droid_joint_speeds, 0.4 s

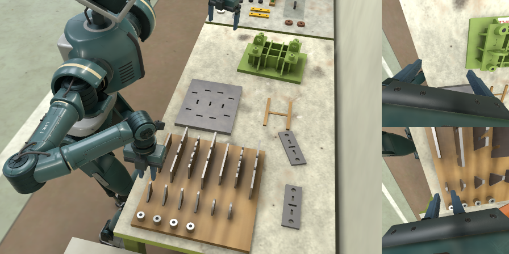R joints 92 92 -81 133 -82 98 -50, 292 -356 958, -1 1 -100, 100 2 -1, 26. L joints 0 115 2 108 -66 85 -94, 360 440 1020, -1 1 -100, 93 -36 -1, 110. Torso joints 344. Base. Camera 589 -1012 1875, -17 68 -71, 97 25 0

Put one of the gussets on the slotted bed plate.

[-0.04, 0.04, -0.03, 0.00, -0.05, -0.05, -0.01, 0.76, 0.00, 0.00, 0.00, 0.00, 0.00, 0.00, 0.00, 0.00, 0.000, 0.000, 0.000, 0.000]
